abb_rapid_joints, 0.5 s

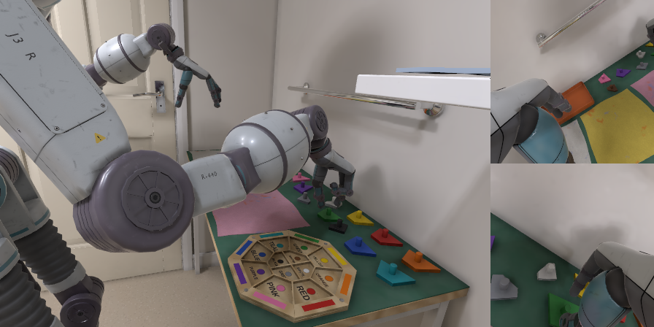R joints 38 13 -39 85 6 -70 38, 742 -30 792, -1 1 -100, 100 0 -1, 17, tips 22 32 153, 23 84 154, 9 55 93. L joints -9 45 23 137 44 -83 19, 435 416 1015, 0 0 -100, -100 0 0, 119, tips 21 14 152, 30 -130 154, 6 -130 154. Torso joints 558. Base. Camera 302 -633 1128, 28 91 -31, 96 -29 3
T_ROB_R: MoveAbsJ [38.0,13.3,-38.6,84.9,5.7,-70.2,38.5], vmax, fine, tool0;
T_ROB_R: g_MoveTo 16.7;
T_ROB_R: Set_thumb [21.7,31.9,152.8];
T_ROB_R: Set_index [22.7,83.5,154.4];
T_ROB_R: Set_middle [8.6,54.7,93.0];
T_ROB_L: MoveAbsJ [-9.5,44.7,23.0,137.4,43.8,-83.2,19.3], vmax, fine, tool0;
T_ROB_L: g_MoveTo 119.0;
T_ROB_L: Set_thumb [21.4,13.5,151.9];
T_ROB_L: Set_index [29.9,-129.6,153.6];
T_ROB_L: Set_middle [5.8,-130.1,154.5];
Set_torso [557.7];
Set_base [0.0,0.0,0.0];

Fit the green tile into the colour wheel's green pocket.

T_ROB_R: MoveAbsJ [37.7,13.2,-38.6,83.4,5.4,-68.5,38.4], vmax, fine, tool0;
T_ROB_R: Set_thumb [21.7,31.8,152.8];
T_ROB_R: Set_index [23.2,83.4,154.0];
T_ROB_R: Set_middle [8.4,54.6,93.6];
Set_base [0.2,0.0,0.0];
